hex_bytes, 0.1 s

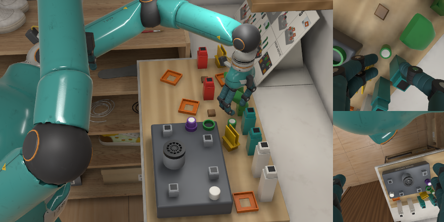R -181 629 699, 0 100 0, 14 0 99, 126, tips 0 -75 146, 12 74 147, -12 74 147. L 197 923 944, 0 100 0, 83 0 55, 31, tips 0 25 145, 12 -24 147, -12 -23 147. Base. Camera 1030, 0 71 71, 100 0 0

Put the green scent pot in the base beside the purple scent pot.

80080080080080080000080080080080080080080080080080A7FA87380B8057F3C0B800800800800800800800800800800800800
